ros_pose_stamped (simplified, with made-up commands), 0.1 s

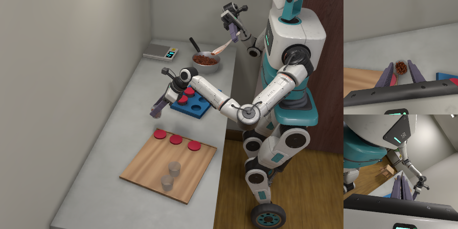R 287 -109 291, -10 98 -19, 69 21 69, 3. L 639 266 101, 58 -6 -81, -11 -99 -1, 50. Base. Camera 431 1505 1091, 8 -77 -63, -99 -11 1
right_pose: {position: {x: 0.2872, y: -0.1087, z: 0.2910}, orientation: {x: -0.260, y: -0.727, z: -0.572, w: 0.276}}
right_gripper: {position: 0.0034}
left_pose: {position: {x: 0.6391, y: 0.2658, z: 0.1013}, orientation: {x: 0.951, y: -0.055, z: 0.304, w: 0.014}}
left_gripper: {position: 0.0502}
base: {forward: 0.0000, left: 0.0000, turn_left: 0.000}

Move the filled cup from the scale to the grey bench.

right_pose: {position: {x: 0.2873, y: -0.1083, z: 0.2910}, orientation: {x: -0.260, y: -0.727, z: -0.572, w: 0.276}}
right_gripper: {position: 0.0000}
left_pose: {position: {x: 0.5905, y: 0.2538, z: 0.0913}, orientation: {x: 0.946, y: -0.124, z: 0.298, w: 0.040}}
left_gripper: {position: 0.0492}
